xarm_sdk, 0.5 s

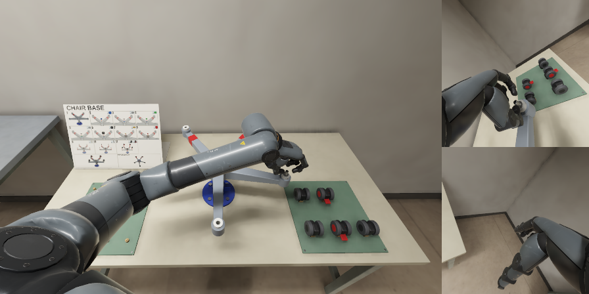R 498 -578 371, 0 -1 -100, 82 -57 0, 96, tips 17 -13 122, 29 106 123, 6 107 125, -18 107 121. L 597 -5 216, 6 -8 -100, -59 80 -10, 11, tips 17 -27 108, 26 -66 109, 6 -43 75, -13 -40 66. Base. Head 23 43. Camera 127 32 717, 67 28 -68, 39 -92 0
right.set_servo_cartesian([498.4, -578.3, 370.8, 179.9, 0.5, 55.1])
right.set_gripper_position(850)
right.move_thumb(16.9, -12.7, 121.9)
right.move_index(29.1, 106.0, 123.5)
right.move_middle(5.6, 107.0, 124.6)
right.move_ring(-18.0, 106.8, 121.1)
left.set_servo_cartesian([597.1, -4.8, 215.6, -174.4, 0.0, -143.8])
left.set_gripper_position(93)
left.move_thumb(17.1, -27.5, 107.9)
left.move_index(25.7, -65.5, 108.7)
left.move_middle(5.6, -43.4, 74.6)
left.move_ring(-13.1, -40.2, 66.4)
base.move(0.0, 0.0, 0.0)
head.move(22.9, 43.0)

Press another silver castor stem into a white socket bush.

right.set_servo_cartesian([498.5, -578.2, 370.8, 179.8, 0.5, 55.1])
left.set_servo_cartesian([585.3, 25.0, 239.3, -174.4, 0.0, -143.8])
left.set_gripper_position(92)
left.move_thumb(16.6, -27.0, 107.7)
left.move_index(25.9, -66.1, 108.7)
left.move_middle(5.6, -43.4, 74.7)
left.move_ring(-13.3, -40.0, 65.8)
base.move(0.0, 0.1, 0.0)
